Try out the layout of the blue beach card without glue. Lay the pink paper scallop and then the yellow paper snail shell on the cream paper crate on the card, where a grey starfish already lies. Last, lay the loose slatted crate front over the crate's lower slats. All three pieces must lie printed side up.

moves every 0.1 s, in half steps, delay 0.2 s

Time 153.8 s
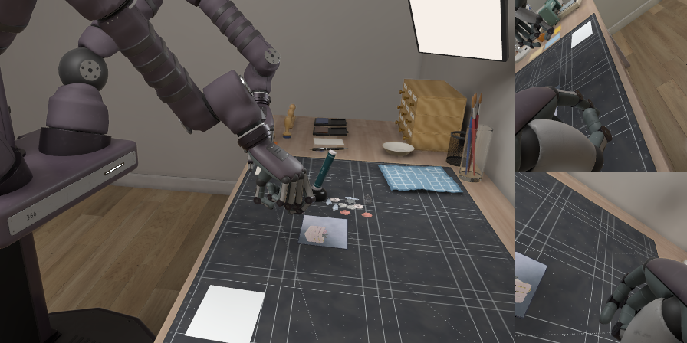C521 R512597447497600501591503458013t516521622i516563623m507535580r491532570l478532563e423483422 L500606549500600500498500600000t532419596i522379637m505468567r491470561l478469556e440485578

R497498498 Lt500500499
hold
Lt500500499
hold
Lt500500502
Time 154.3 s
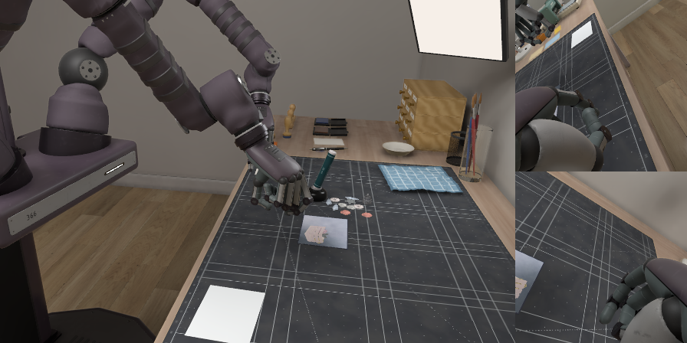C521 R512597446497600501591503458013t516521622i516563623m507535580r491532570l478532563e423483421 L500606549500600500498500600000t532419594i522379637m505468567r491470561l478469556e440485578

Lt500499503
hold
Lt500499502
hold
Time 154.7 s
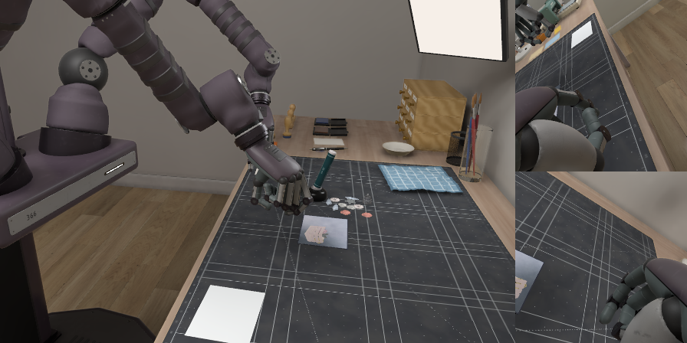C521 R512597446497600501591503458013t516521622i516563623m507535580r491532570l478532563e423483421 L500606549500600500498500600000t532418596i522379637m505468567r491470561l478469556e440485578

hold
Lt500500501
hold
hold
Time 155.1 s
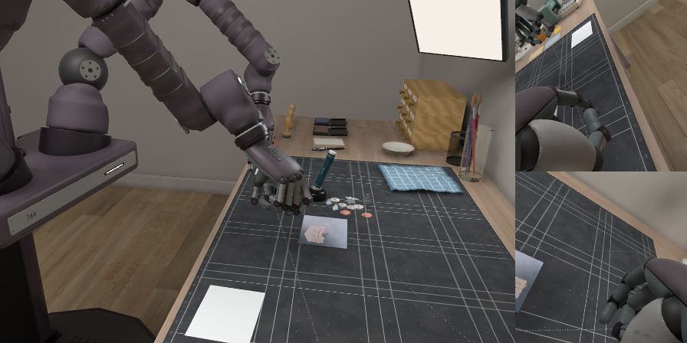C521 R512597447497600501591503458013t516521622i516563623m507535580r491532570l478532563e423483422 L500606549500600500498500600000t532418598i522379637m505468567r491470561l478469556e440485578

hold
hold
hold
Lt500500499
hold
hold
hold
hold
hold
Lt500500499
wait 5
Lt500500499
done
